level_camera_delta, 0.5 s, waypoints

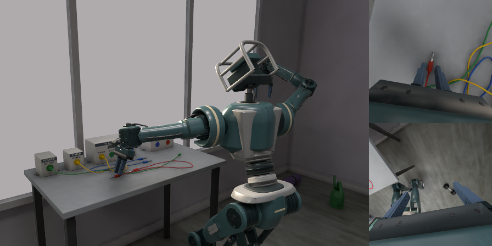R 494 197 1783, 0 100 0, 87 0 50, 110. L -313 533 1319, -26 93 -26, -71 0 71, 23. Base. Camera 562, 0 21 98, 100 -2 0

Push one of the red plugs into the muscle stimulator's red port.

L500512500500501499500 B500500500
